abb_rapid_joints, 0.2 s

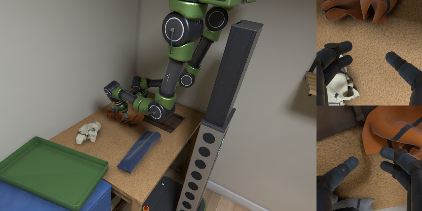R joints -16 7 70 -35 -95 -56, 471 -176 71, 7 0 -100, 24 97 2, 32, tips 0 -25 145, 12 24 146, -12 24 147. L joints -9 0 90 20 -110 2, 455 88 142, 29 -34 -89, -95 0 -31, 49, tips 0 34 145, 12 -33 147, -12 -33 147. Torso joints 838. Base. Camera -227 986 939, 36 -77 -52, -86 -49 13
T_ROB_R: MoveAbsJ [-16.1,7.0,69.5,-34.9,-94.7,-55.9], vmax, fine, tool0;
T_ROB_R: g_MoveTo 31.8;
T_ROB_R: Set_thumb [0.0,-24.9,145.4];
T_ROB_R: Set_index [11.5,24.1,146.3];
T_ROB_R: Set_middle [-11.5,23.8,146.6];
T_ROB_L: MoveAbsJ [-8.5,-0.1,89.7,19.6,-109.7,1.7], vmax, fine, tool0;
T_ROB_L: g_MoveTo 49.4;
T_ROB_L: Set_thumb [0.0,33.6,145.3];
T_ROB_L: Set_index [11.5,-33.0,146.8];
T_ROB_L: Set_middle [-11.5,-32.8,146.7];
Set_torso [838.0];
Set_base [0.0,0.0,0.0];

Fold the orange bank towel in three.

T_ROB_R: MoveAbsJ [-16.0,7.3,68.4,-34.9,-93.9,-55.4], vmax, fine, tool0;
T_ROB_R: g_MoveTo 32.1;
T_ROB_R: Set_thumb [0.0,-25.1,145.5];
T_ROB_R: Set_index [11.5,24.5,146.4];
T_ROB_R: Set_middle [-11.5,23.8,147.0];
T_ROB_L: g_MoveTo 49.7;
T_ROB_L: Set_thumb [0.0,33.8,145.3];
T_ROB_L: Set_index [11.5,-32.3,146.4];
T_ROB_L: Set_middle [-11.5,-32.2,146.3];
Set_base [-0.1,0.0,0.0];
